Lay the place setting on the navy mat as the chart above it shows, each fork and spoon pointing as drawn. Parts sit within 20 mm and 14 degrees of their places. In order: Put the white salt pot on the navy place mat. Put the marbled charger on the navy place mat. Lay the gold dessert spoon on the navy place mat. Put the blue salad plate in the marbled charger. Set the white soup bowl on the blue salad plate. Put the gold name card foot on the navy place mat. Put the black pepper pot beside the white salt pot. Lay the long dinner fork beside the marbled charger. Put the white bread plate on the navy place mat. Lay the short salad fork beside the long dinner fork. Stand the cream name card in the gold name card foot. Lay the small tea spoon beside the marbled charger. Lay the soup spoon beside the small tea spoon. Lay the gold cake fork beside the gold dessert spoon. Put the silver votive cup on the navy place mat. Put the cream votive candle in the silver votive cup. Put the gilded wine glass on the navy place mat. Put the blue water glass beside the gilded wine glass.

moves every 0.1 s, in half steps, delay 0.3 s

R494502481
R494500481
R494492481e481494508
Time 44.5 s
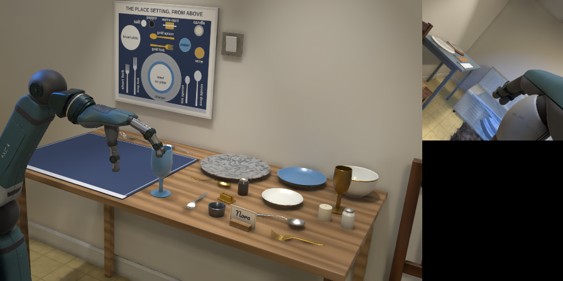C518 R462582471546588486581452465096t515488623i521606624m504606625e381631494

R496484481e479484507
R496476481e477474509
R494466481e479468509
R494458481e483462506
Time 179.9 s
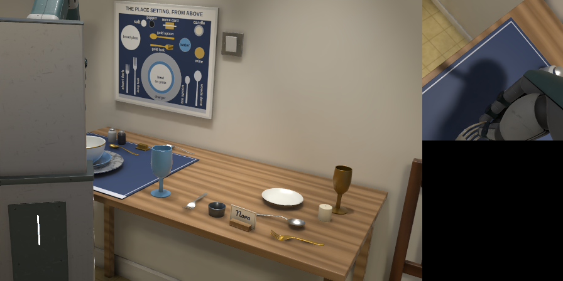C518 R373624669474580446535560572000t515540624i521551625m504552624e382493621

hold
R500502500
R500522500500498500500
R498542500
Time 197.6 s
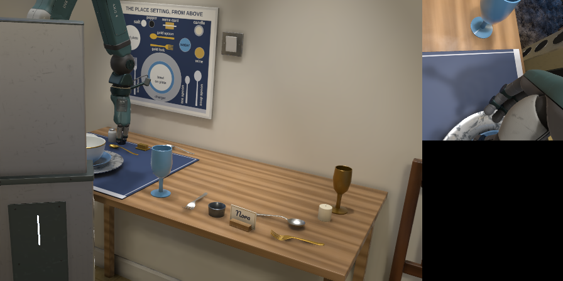C518 R432613616486583554509556417030t515524624i521569625m504569626e408473584

B499500499
B490500490
B476501475
B462501461
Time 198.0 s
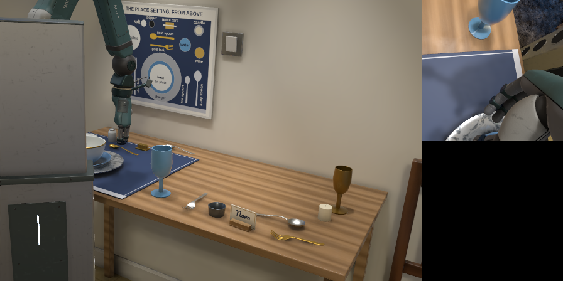C518 R433613616487583554507555417030t515524624i521569625m504569626e409473584

B456502456
B460501460
B471501469
B486500489
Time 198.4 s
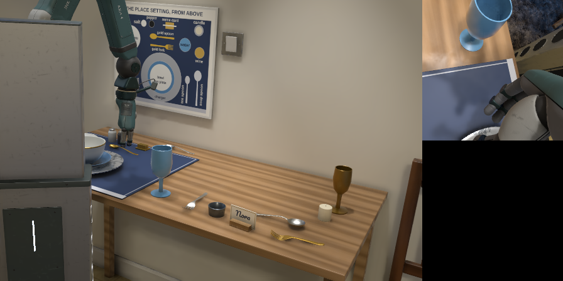C518 R439613604490583555502555417030t515524624i521569625m504569626e413473573

R504506503502500500500 B490500499
B486500503
B484500502
B490500503
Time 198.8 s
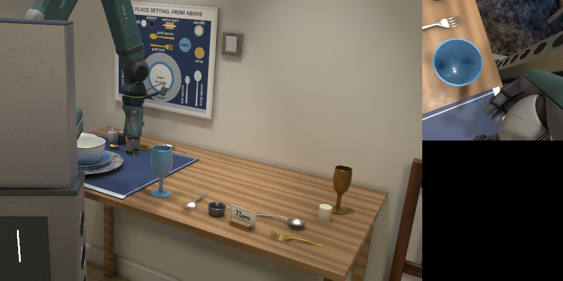C518 R446612584496583556495555417030t515524624i521569625m504569626e420473557

B491500514
B483500530
B474499545
B472499549
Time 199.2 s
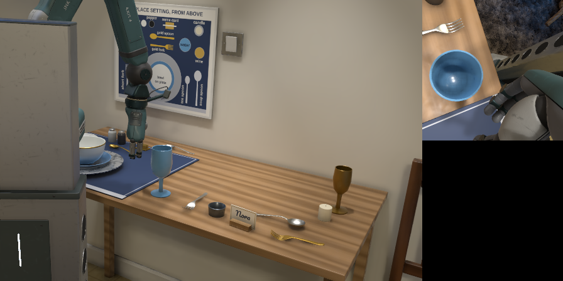C518 R450614582495583555495555417030t515524624i521569625m504569626e420473552

R500502500 B476499540
R496502503 B487500522
hold
hold
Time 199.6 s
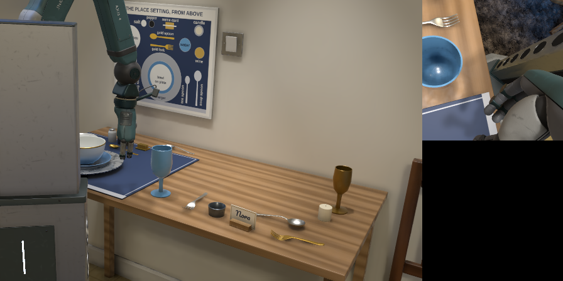C518 R441613577489583555505555417030t515524624i521569625m504569626e416472544

R500502502
hold
hold
hold
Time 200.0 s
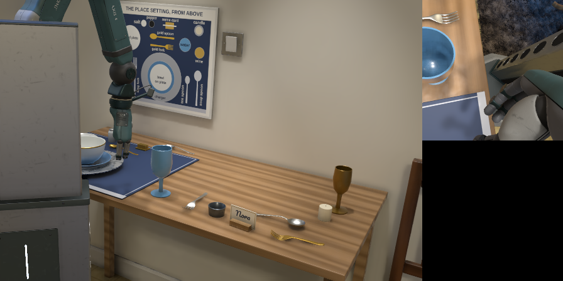C518 R439613576487583554509555417030t515524624i521569625m504569626e415472542

hold
hold
R498484498
R505468495502504502500
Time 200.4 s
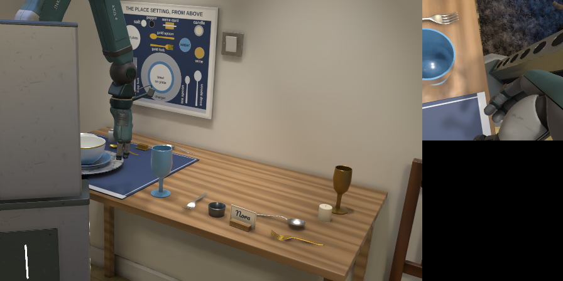C518 R439613576487583554508555417030t515524624i521569625m504569626e415472542

R527462481500514502500
R553466467500524502500
R570482457499528504500
R575496453499530504500
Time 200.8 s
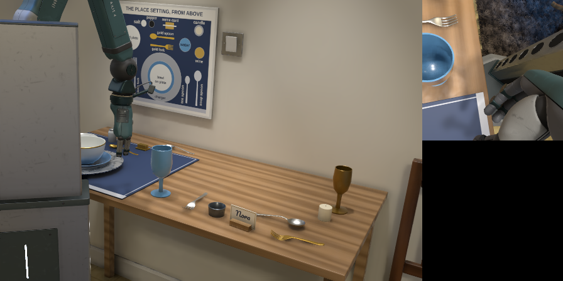C518 R440608575488583554506555417030t515524624i521569625m504569626e411470537

R581502450499532504500
R587506449499532506500
R594516446499530506500
R596530446499528506500
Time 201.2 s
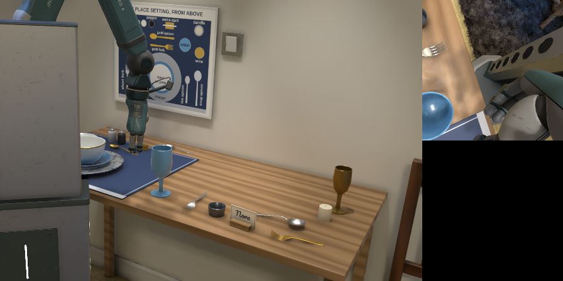C518 R454604566497584555490554416030t515524624i521569625m504569626e415470533

R589556453499524504500
R576580462501520504500
R554598475501512504500
R532604488502508502500
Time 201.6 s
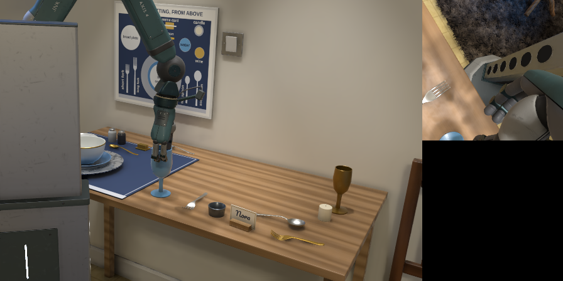C518 R475607553506585553470552420030t515524624i521569625m504569626e429475530

R514588500
R503560504
R499532506
R497512506
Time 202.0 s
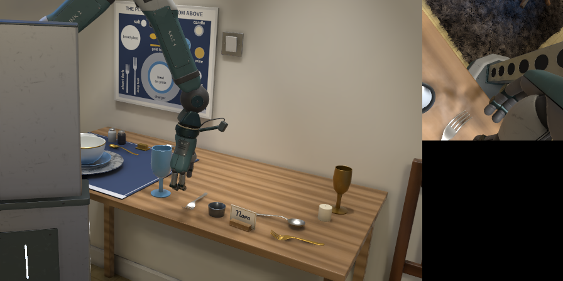C518 R487626545508585552460550423030t515524624i521569625m504569626e449489530

hold
hold
hold
hold
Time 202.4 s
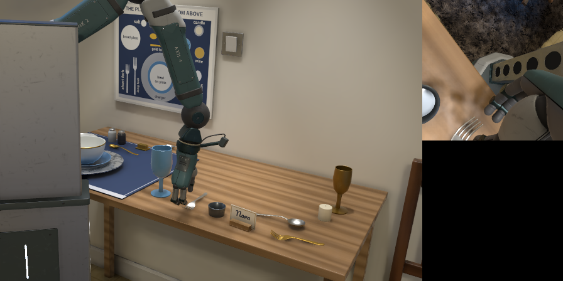C518 R488634545509585552460550424030t515524624i521569625m504569626e455495531

R499502506
R499502508
hold
R499504504502500500500
hold
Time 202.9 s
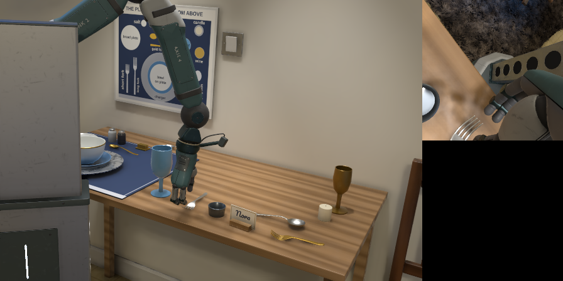C518 R488634546509585552460551424030t515524624i521569625m504569626e454495531

R499502504
R501510504
R501532506
R501544506
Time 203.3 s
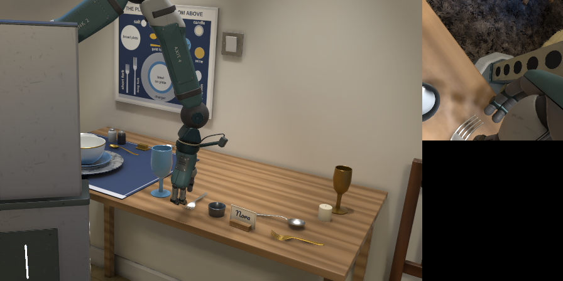C518 R488634546509585552460551424030t515524624i521569625m504569626e455495531

R501540506502502500500
R499526506
R497514504
hold
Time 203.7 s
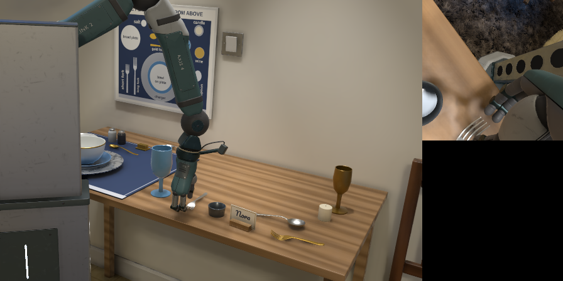C518 R488640546509585551460550424030t515524624i521569625m504569626e458499532

hold
R499504506t500505500i500498501m500495500
R499506506m500494500
R499508506t500505500i500497501m500494500
R501508506t500504500i500496500m500494499
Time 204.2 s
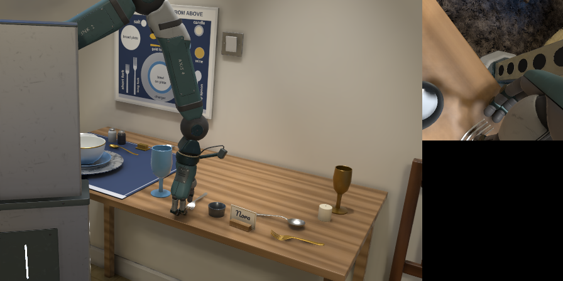C518 R488642546510585551460551424028t515525624i521567625m504569626e459501532

Rt500504500i500496500m500494499
R499506504t500504500i500496500m500495500
R499506504502500500500t500504500m500496500
R499506504t500505500i500497501m500495500
